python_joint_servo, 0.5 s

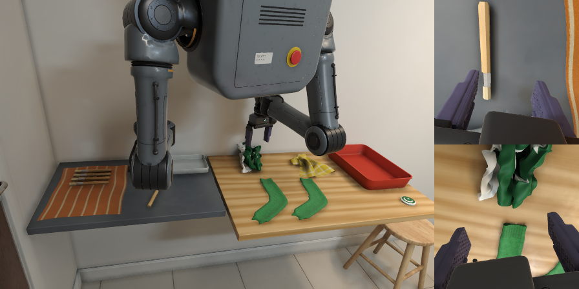R joints -30 -1 6 130 16 -100 -21, 250 -302 160, 0 0 -100, 0 -100 0, 94. L joints -13 7 -28 105 57 -90 104, 307 177 70, 0 1 -100, 74 67 1, 65. Torso joints 663. Base. Camera -581 484 687, 74 -51 -45, -54 -84 8
right.servo_j([-0.531, -0.010, 0.111, 2.269, 0.272, -1.745, -0.369])
right.gripper.move(0.094)
left.servo_j([-0.230, 0.128, -0.487, 1.830, 0.997, -1.566, 1.812])
left.gripper.move(0.065)
torso.move(0.663)
base.move(0.000, 0.000, 0.000)

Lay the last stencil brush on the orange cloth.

right.servo_j([-0.531, -0.011, 0.113, 2.269, 0.272, -1.746, -0.371])
left.servo_j([-0.148, 0.124, -0.612, 1.769, 1.086, -1.586, 1.975])
